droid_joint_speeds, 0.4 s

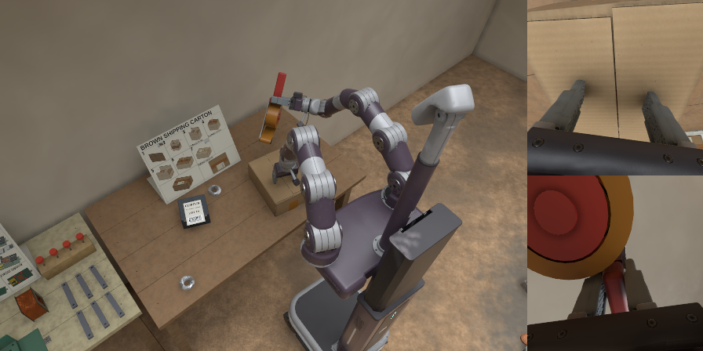R joints 5 52 10 79 -52 -65 63, 710 -84 354, 76 65 2, -55 63 55, 26. L joints -22 36 27 91 -2 13 4, 480 26 119, 21 -7 -97, 33 94 0, 75. Torso joints 772. Base. Camera -360 692 1494, 52 -34 -78, -56 -83 -1

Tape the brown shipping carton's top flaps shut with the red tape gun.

[-0.06, 0.35, -0.09, -0.50, -0.72, -0.40, -0.46, 0.84, 0.00, 0.00, 0.00, 0.00, 0.00, 0.00, 0.00, 0.21, 0.000, 0.000, 0.000, 0.000]
